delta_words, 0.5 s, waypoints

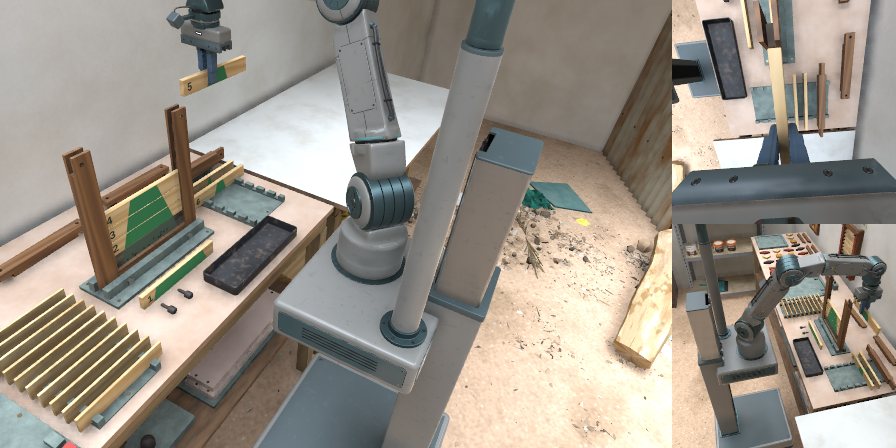R -265 437 1131, 0 100 0, -89 0 46, 11. Base. Camera 827, 6 60 80, 99 -10 0

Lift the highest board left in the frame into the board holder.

R right 20 down 120 away 40 tipaway 0 close 11 B500500500
